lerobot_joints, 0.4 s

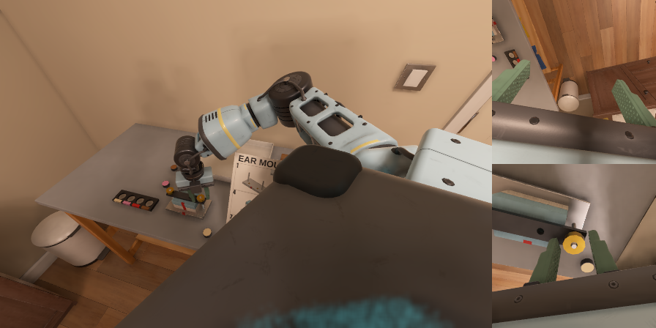R joints 103 39 -118 92 -90 63 87, 483 -245 883, 0 0 -100, -57 -82 0, 39. L joints 121 31 -75 86 -74 115 -119, 459 175 1281, 0 0 -100, 0 100 0, 110. Torso joints 499. Base. Head -47 44. Camera 94 -61 1428, 49 -53 -69, -74 -68 0
{"right_j1.pos": 103.2, "right_j2.pos": 39.4, "right_j3.pos": -118.3, "right_j4.pos": 92.2, "right_j5.pos": -90.1, "right_j6.pos": 62.6, "right_j7.pos": 87.3, "right_grip.pos": 35, "left_j1.pos": 121.5, "left_j2.pos": 31.4, "left_j3.pos": -74.9, "left_j4.pos": 86.2, "left_j5.pos": -73.6, "left_j6.pos": 115.3, "left_j7.pos": -119.2, "left_grip.pos": 100, "t1.pos": 499.4, "forward.pos": 0.0, "left.pos": 0.0, "turn_left.pos": 0.0, "pan.pos": -47.4, "tilt.pos": 43.8}

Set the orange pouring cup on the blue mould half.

{"right_j1.pos": 103.4, "right_j2.pos": 39.5, "right_j3.pos": -118.2, "right_j4.pos": 92.4, "right_j5.pos": -90.0, "right_j6.pos": 62.8, "right_j7.pos": 87.4, "right_grip.pos": 36, "left_j1.pos": 121.4, "left_j2.pos": 31.4, "left_j3.pos": -74.9, "left_j4.pos": 86.2, "left_j5.pos": -73.6, "left_j6.pos": 115.3, "left_j7.pos": -119.2, "left_grip.pos": 100, "t1.pos": 499.4, "forward.pos": 0.0, "left.pos": 0.0, "turn_left.pos": 0.0, "pan.pos": -47.2, "tilt.pos": 43.8}
